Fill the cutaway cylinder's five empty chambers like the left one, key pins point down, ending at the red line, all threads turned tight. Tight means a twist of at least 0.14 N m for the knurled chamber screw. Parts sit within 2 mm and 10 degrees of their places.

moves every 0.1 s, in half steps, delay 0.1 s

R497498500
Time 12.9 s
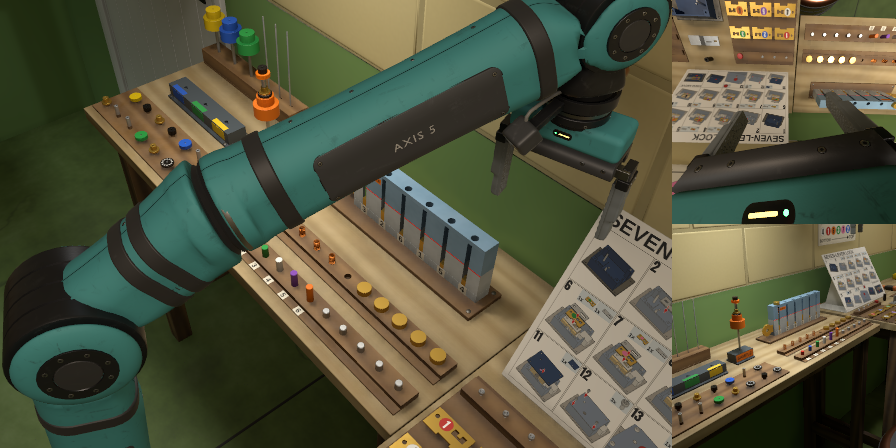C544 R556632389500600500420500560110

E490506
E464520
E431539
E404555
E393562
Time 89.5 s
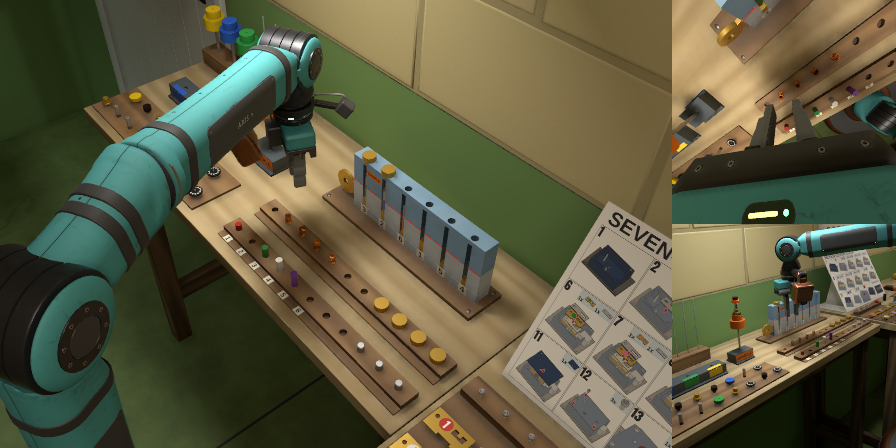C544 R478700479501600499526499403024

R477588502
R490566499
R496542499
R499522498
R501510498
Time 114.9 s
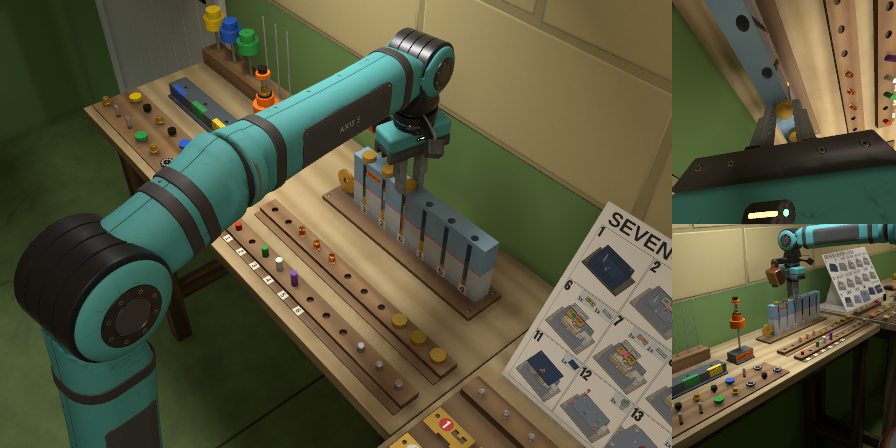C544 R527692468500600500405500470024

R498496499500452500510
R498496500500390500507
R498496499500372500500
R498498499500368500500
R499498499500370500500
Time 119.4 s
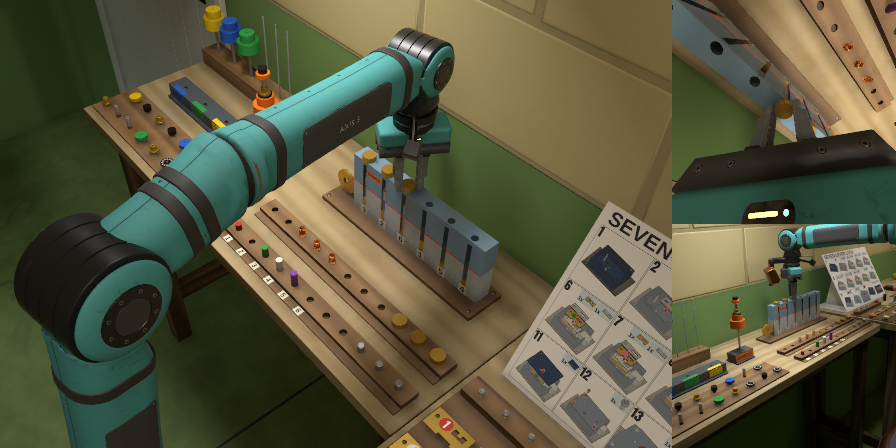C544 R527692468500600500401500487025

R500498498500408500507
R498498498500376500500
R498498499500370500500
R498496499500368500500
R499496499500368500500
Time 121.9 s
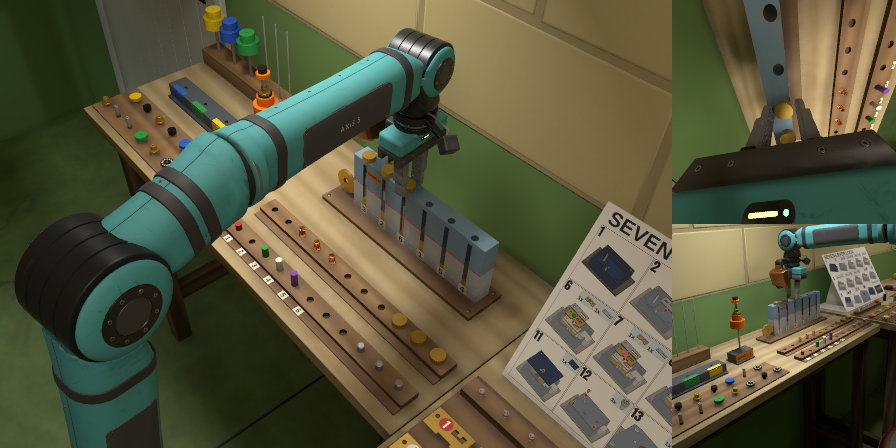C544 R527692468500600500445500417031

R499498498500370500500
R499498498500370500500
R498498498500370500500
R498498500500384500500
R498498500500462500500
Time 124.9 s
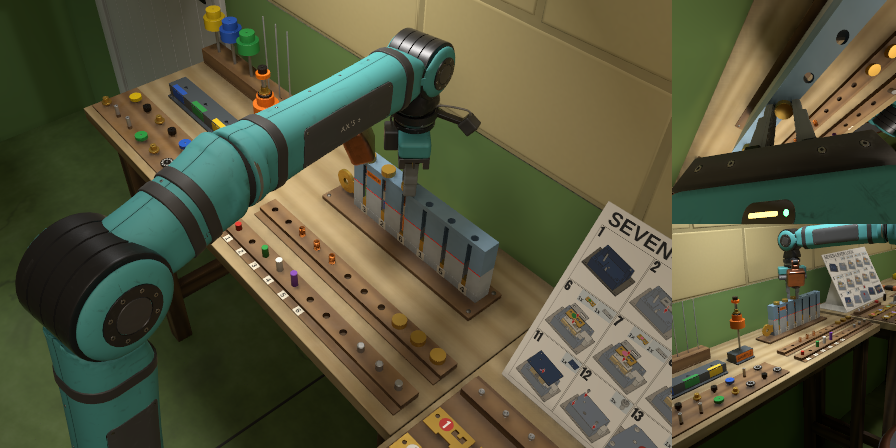C544 R527692468500600500476500403024

R498498499500632500500
R499498498500630500490
R499496498500630500500
R498496499500614500500
R498496499500538500500
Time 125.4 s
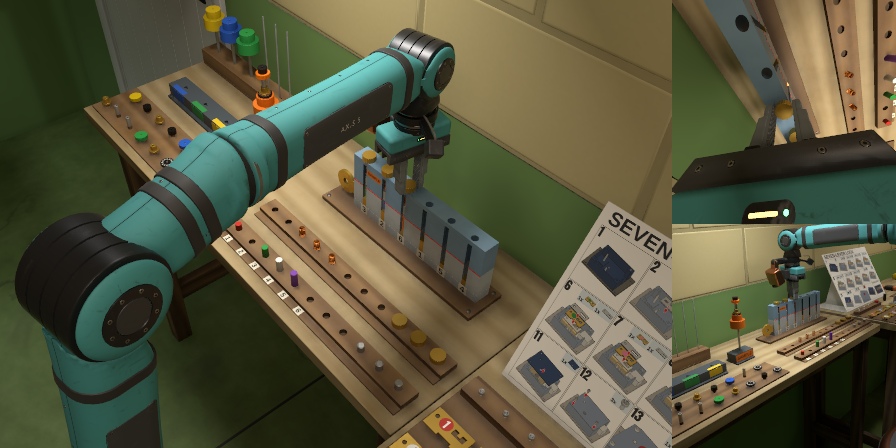C544 R527692468500600500405500470024

R498496499500452500510
R498496499500390500507
R498498499500372500500
R498498499500368500500
R499498499500370500500
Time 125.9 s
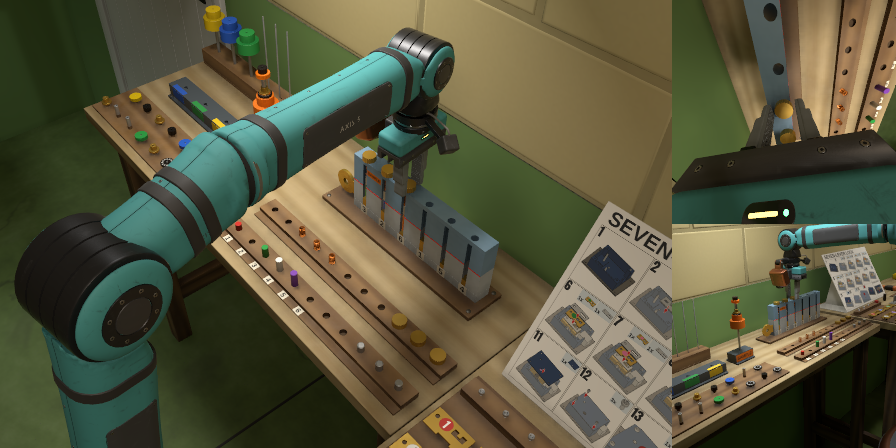C544 R527692468500600500445500417031

R499498498500370500500
R499498498500370500500
R500498498500370500500
R498498498500384500500
R498498500500462500500
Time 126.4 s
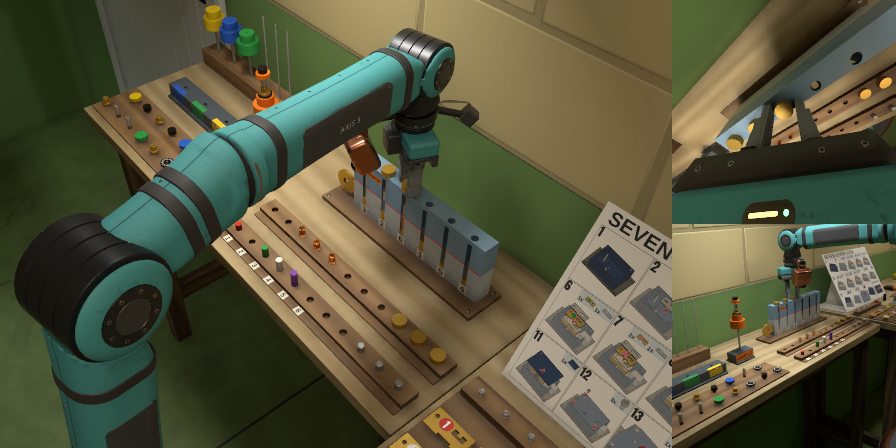C544 R527692468500600500542500409031

R498498499500548500485
R498496499500610500500
R499496497500628500500
R498496498500632500500
R500496498500632500500
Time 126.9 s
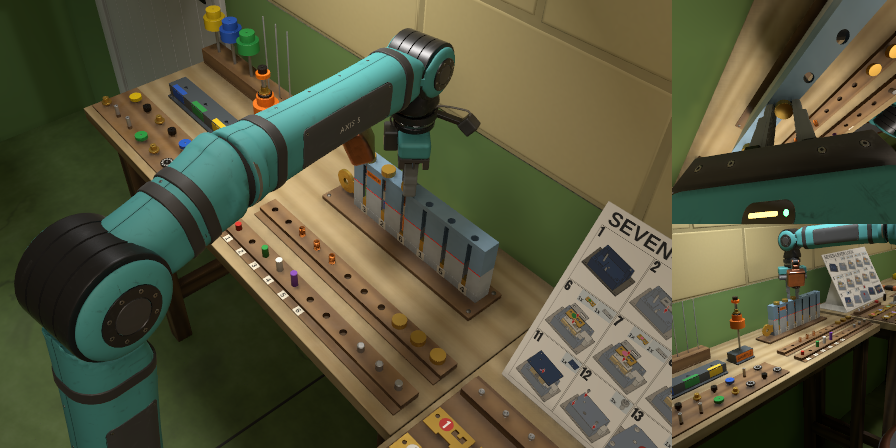C544 R527692468500600500466500406024

R500496498500632500500
R499498498500486500500
hold
hold
hold
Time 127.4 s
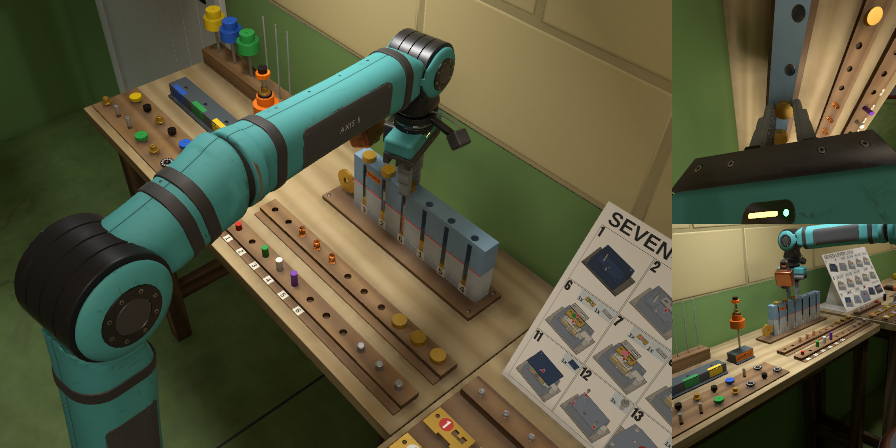C544 R527692468500600500460500408024

R497498499
R497498499500502500500
R497498499500522500500
R497498499500548500500
R497498499500564500500
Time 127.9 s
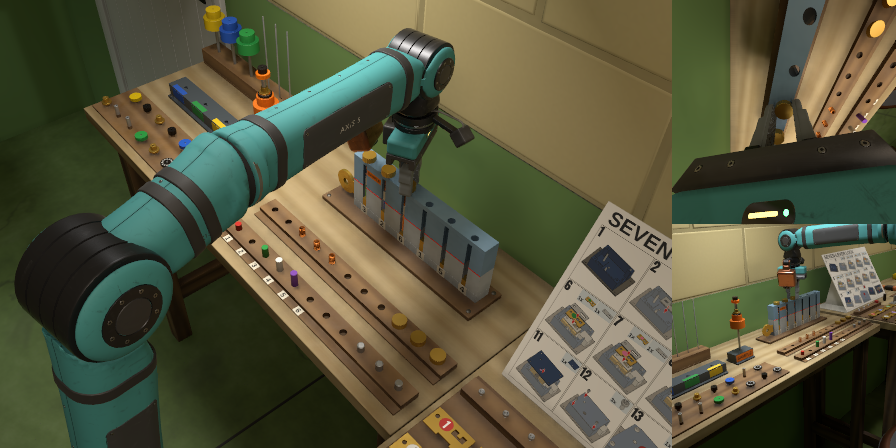C544 R527692468500600500446500416024

R499498498500564500500
R499498498500554500500
R499498498500544500500
R499498499501534499500
R498498499501526498500
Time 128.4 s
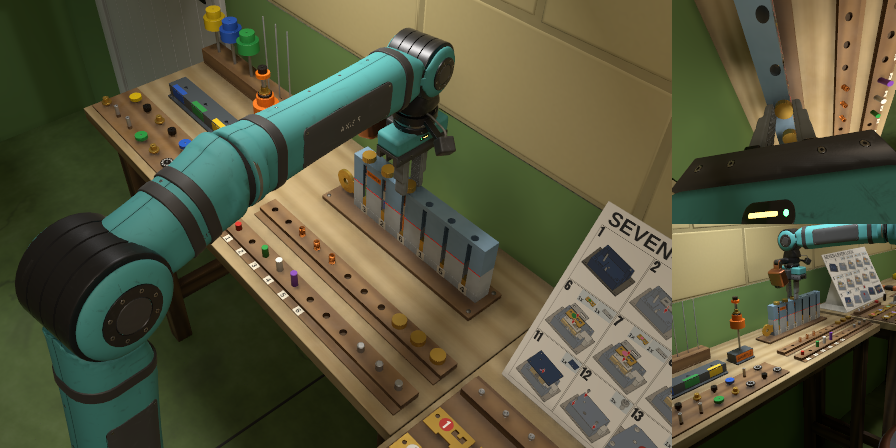C544 R527692468500600500421500439024

R498498499500516500500
R498498499500508500500
hold
hold
R498498499500500500510
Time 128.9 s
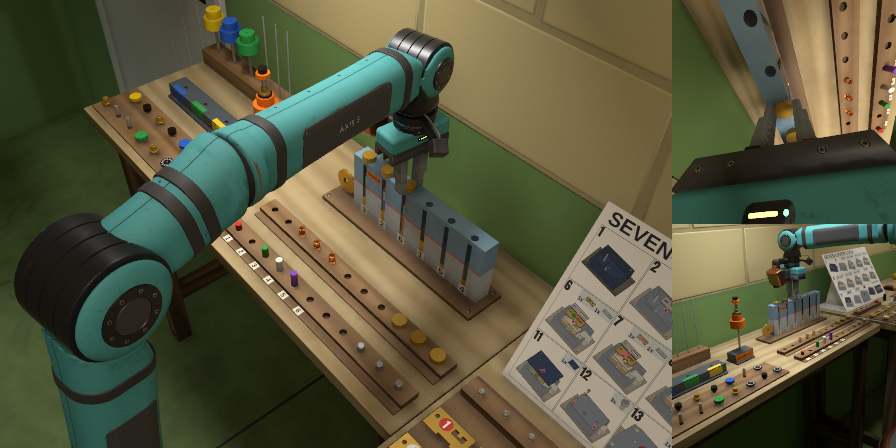C544 R527692468500600500417500445025

R498498499500500500509
hold
hold
R499496497
R497482498500492500500
R488468499500482500500
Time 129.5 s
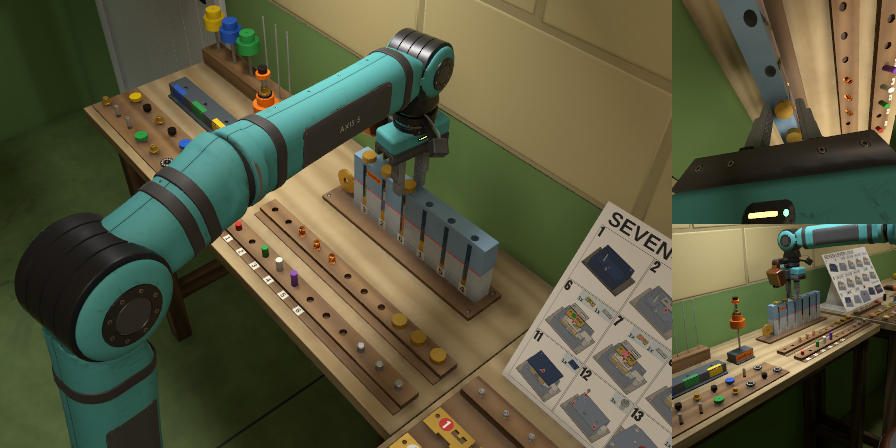C544 R527691468500600500418500443033

R457466502500470500500
R421476507500464500491
R390488509500458500500
R376496511500454500500
R372498511501452501500
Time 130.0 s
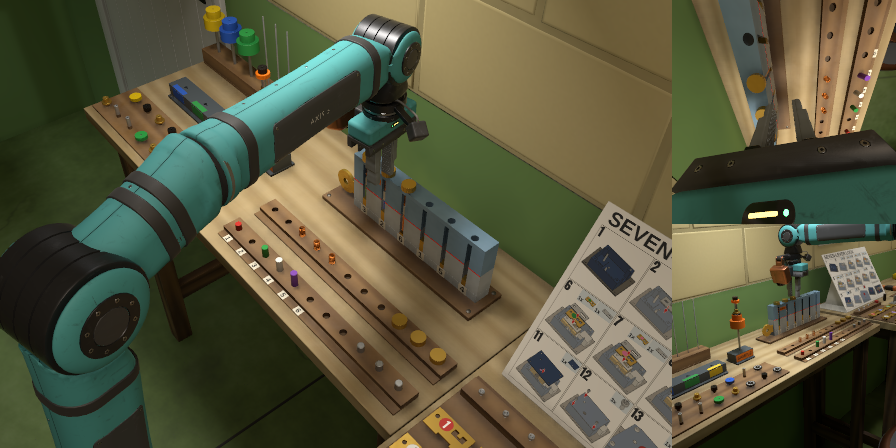C544 R507687470501600500440500420024

R371498513501450502500
R370498512501448502500
R370500511500446500500
R370502511501446502500
R372508511501446502500
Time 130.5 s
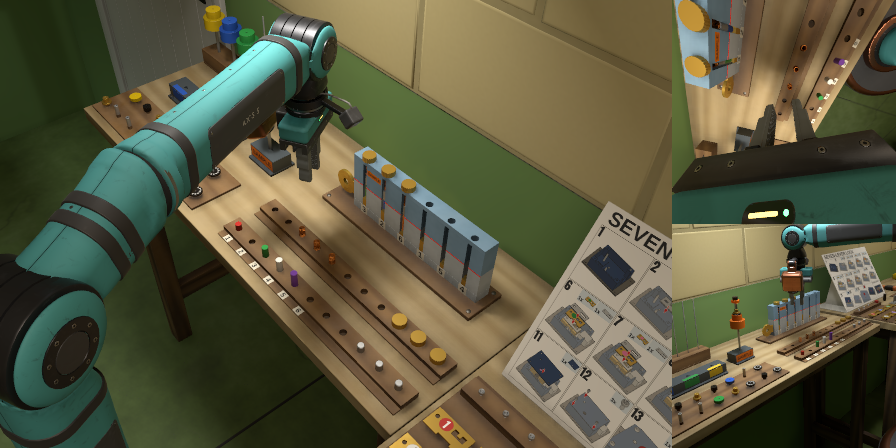C544 R477687473501600500477500403024

R378526511501448502500
R386546511500452502500
R404572508500456502500
R422592506500458502500
R450600504500462502500
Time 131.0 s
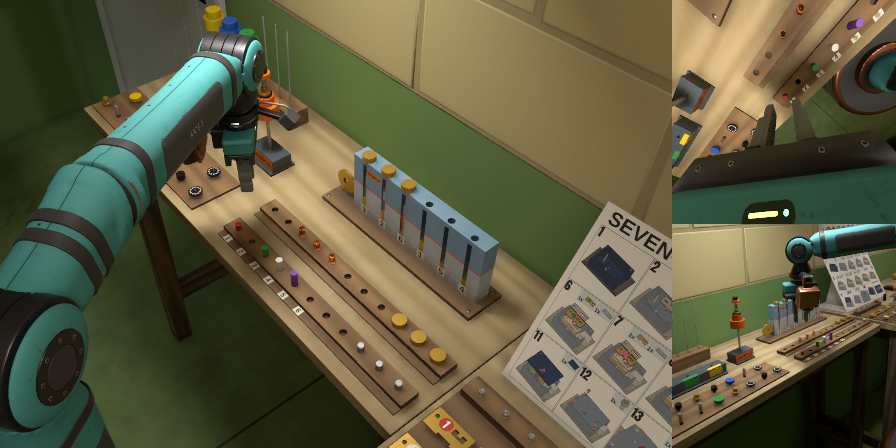C544 R456699475500600500511500401024

R472594501500468502500
R488572500500480502500
R497552497
R499528498
R501514498
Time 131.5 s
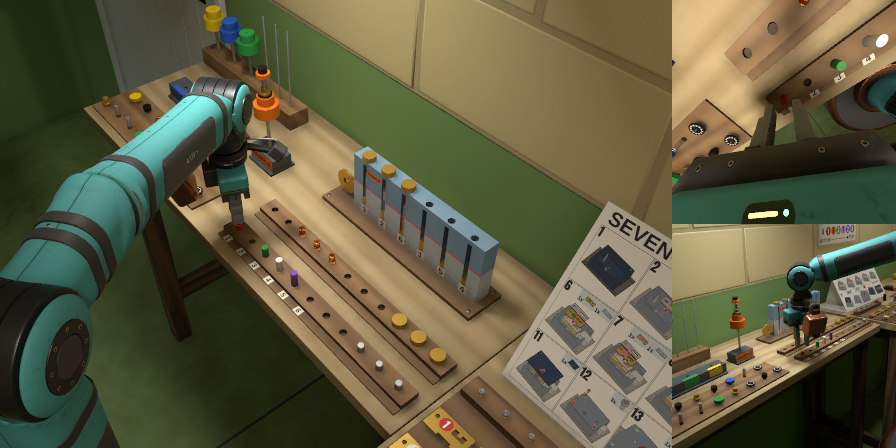C544 R452716475500600500526500403024

hold
hold
hold
R499512498
R501522496501500498500
R501526496
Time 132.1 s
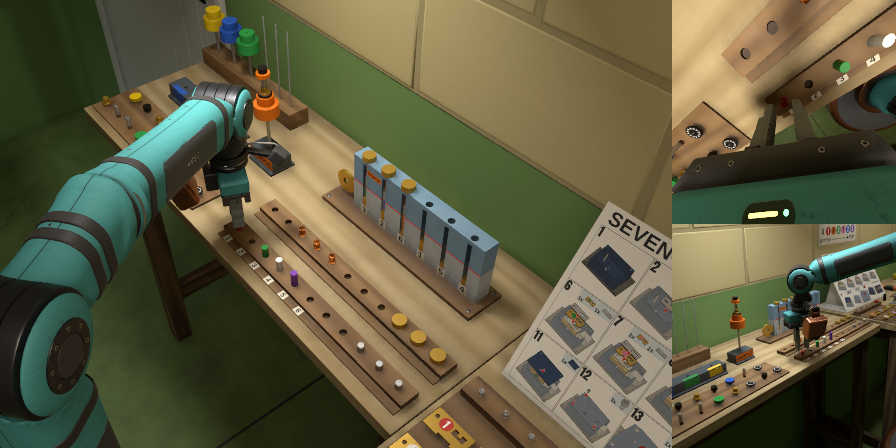C544 R452718475499600500526500403024

R501516498
hold
hold
hold
R501498498502500501484
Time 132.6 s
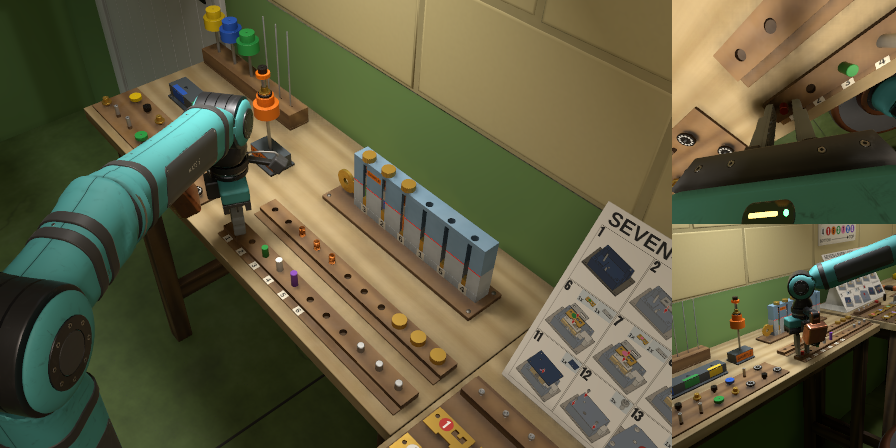C544 R452721475500600500526500403024

hold
hold
hold
R499488498
R499470498500500500496
R501440496500500500504
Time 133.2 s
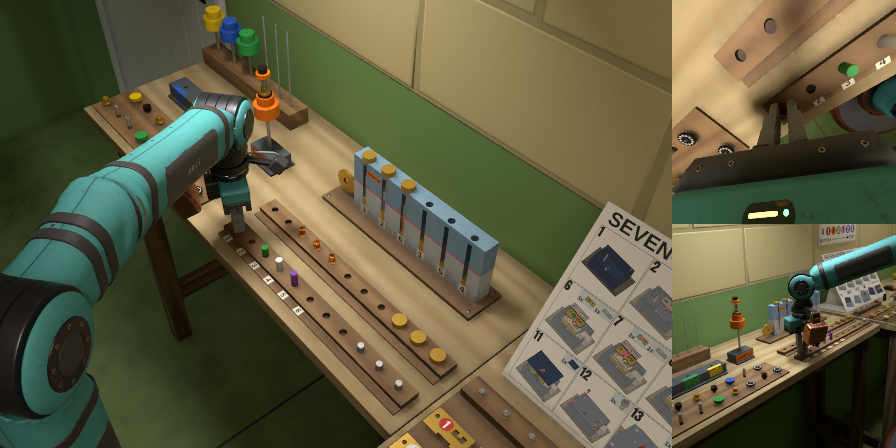C544 R452720475500600500526500403011

R507410496
R518390494
R533380492
R555386488
R579398482
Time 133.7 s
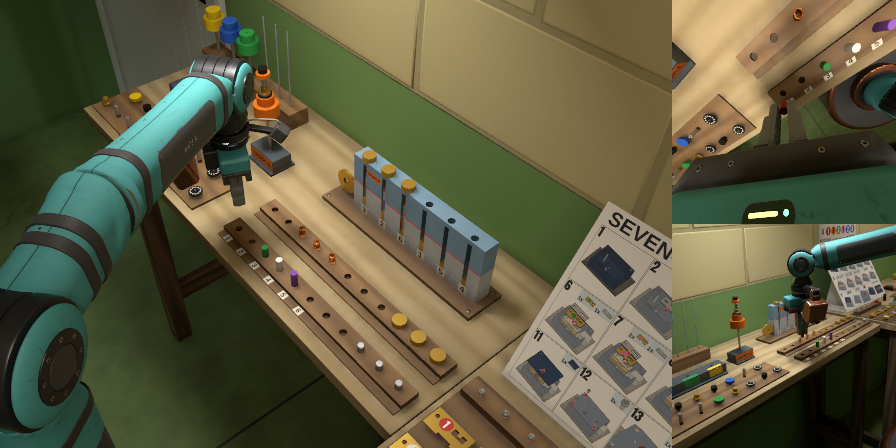C544 R456699474500600501526501403011

R601422478
R617446474
R626468472
R630484471
R630494471
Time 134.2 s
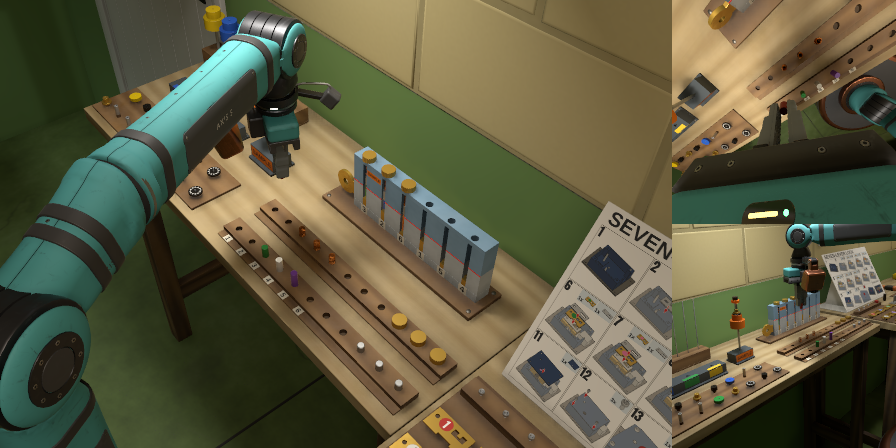C544 R480684469499600501526501403011

R632498471
R632500471
R634500470
R633500469
R630500471
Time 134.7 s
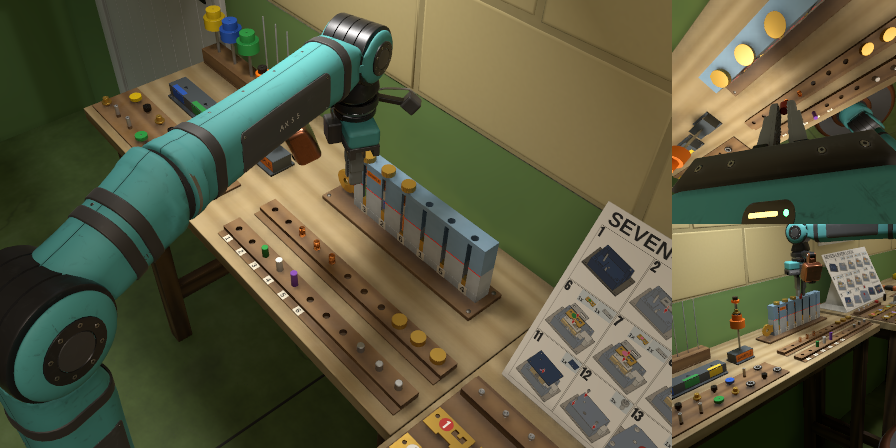C544 R513684463499600501526501403011

R621502473
R606506477
R577514481
R542520491
R514520495
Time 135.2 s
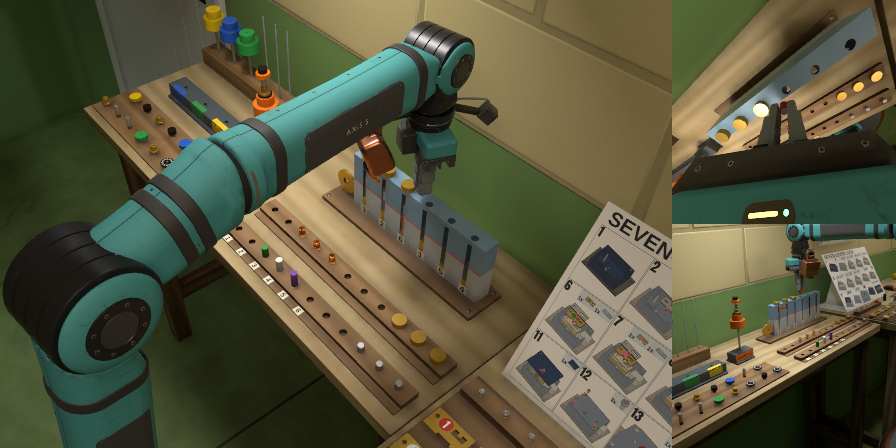C544 R534685458499600501526501403011

R501514498
hold
hold
hold
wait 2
R498498499
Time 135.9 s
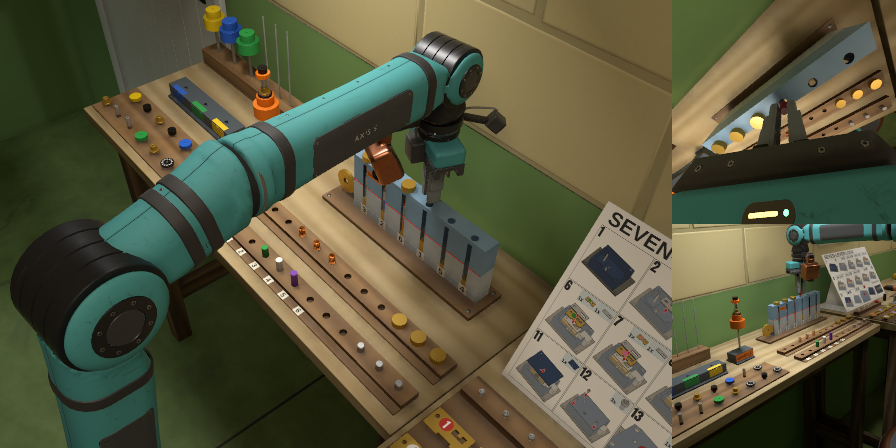C544 R535688458500600500526500403011

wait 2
R498502501
R498506501
R498512501
R498516499
R499516498
R499514498
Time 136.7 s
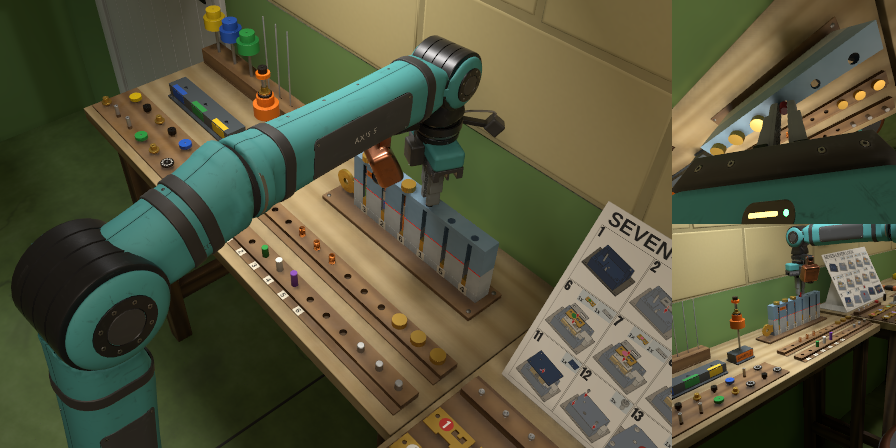C544 R535691458500600500526500403011

hold
hold
hold
R498498499500500500513
hold
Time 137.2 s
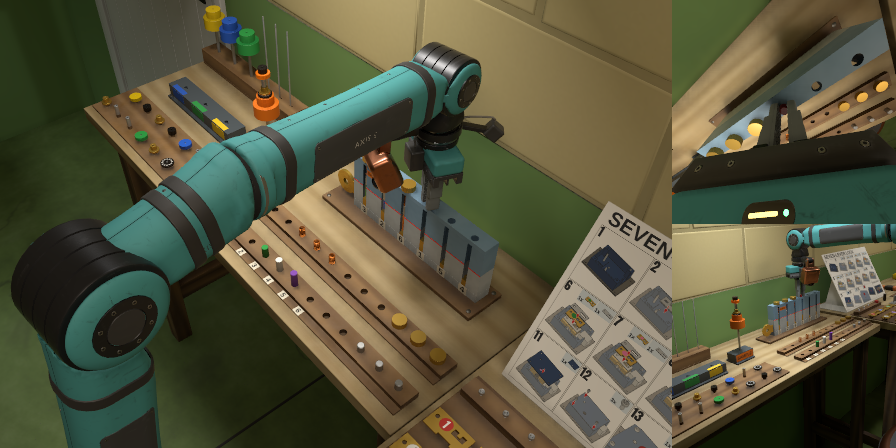C544 R535692458500600500526500403024

hold
hold
R497494497
R495482495
R490470485
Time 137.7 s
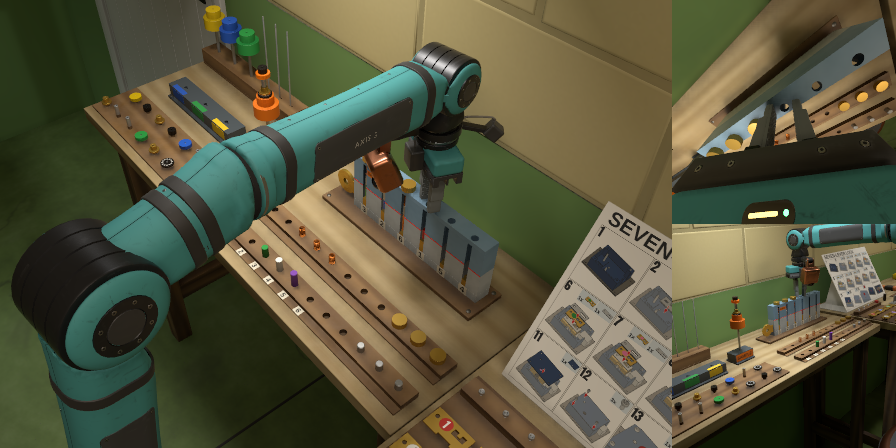C544 R535691458500600500526500403024

R475468460
R460476433
R448486409
R442494400
R439498395
